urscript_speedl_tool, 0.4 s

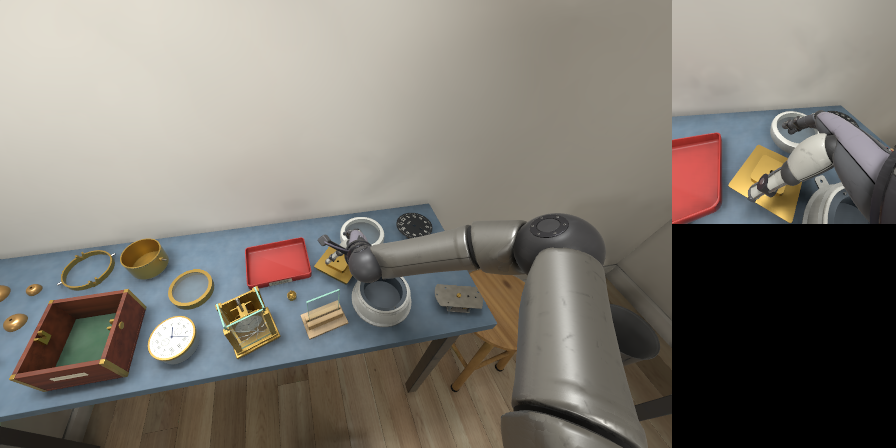R 7 597 465, -53 79 31, 51 0 86, 81, tips 13 -11 103, 20 87 105, 5 89 105, -8 34 55. Base. Camera 691, 0 74 67, 100 0 0

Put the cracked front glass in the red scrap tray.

speedl(in_tool([0.050, -0.124, -0.034, 0.21, -0.08, -0.47]), a=5)
rq_move(97)
set_thumb([0.000, 0.049, 0.002])
set_index([-0.001, -0.052, 0.003])
set_middle([0.000, -0.050, 0.000])
set_ring([0.000, 0.000, 0.000])
set_base([0.000, 0.000, 0.000])
